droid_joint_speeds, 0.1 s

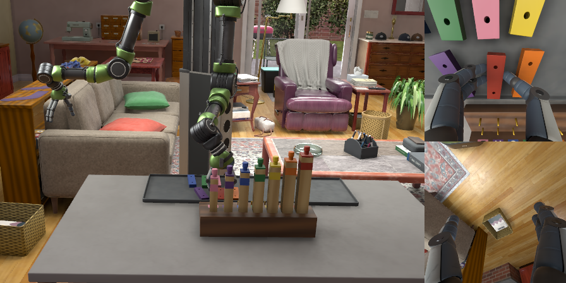R joints 55 13 78 -35 -112 -62, 274 -600 114, 0 0 -100, 100 0 0, 126, tips 0 -75 146, 12 74 147, -12 74 147. L joints 18 0 78 -41 -83 -71, 412 407 23, 8 4 -100, -47 88 0, 26, tips 0 22 146, 12 -22 146, -12 -21 147. Torso joints 786. Base. Camera 1790 1198 722, -81 -49 -31, -53 85 3

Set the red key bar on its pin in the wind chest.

[0.00, 0.00, 0.00, 0.00, 0.00, 0.00, 0.00, 0.000, 0.000, 0.000, 0.000, 0.000, 0.000, 0.000, 0.000, 0.000, -0.01, -0.07, 0.23, 0.01, -0.13, -0.10, 0.92, 0.000, -0.044, -0.018, 0.000, -0.013, -0.010, 0.000, 0.045, -0.008, 0.000, 0.000, 0.000, 0.00]
